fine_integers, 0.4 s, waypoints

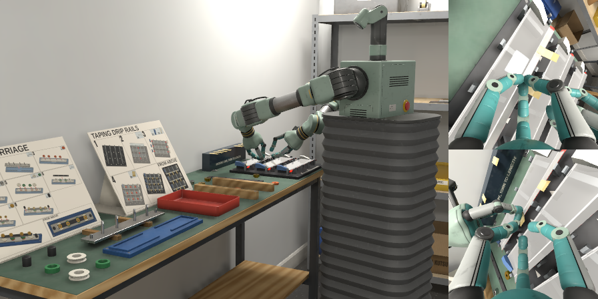R 537 -24 64, 78 21 -59, -57 -15 -81, 20, tips 0 -18 147, 16 9 147, -16 9 146. L 604 -6 36, 2 -60 -80, -12 -80 60, 0, tips 0 9 146, 8 -2 146, -4 -2 144. Base. Camera -1115 2051 505, 68 -72 -16, -73 -69 0
53748,-2385,6403,-18247,14006,-7099,2045,0,-1842,14715,1571,878,14662,-1603,873,14640,60400,-623,3612,24939,-1347,791,0,0,917,14627,789,-225,14646,-428,-234,14352,0,0,0

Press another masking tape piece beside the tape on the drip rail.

53932,-2297,6618,-18251,14006,-7102,1587,0,-1492,14565,1271,728,14562,-1303,723,14540,60373,1851,5935,24955,-1344,719,0,0,572,14510,426,-101,14456,-482,-249,14422,4,3,-1
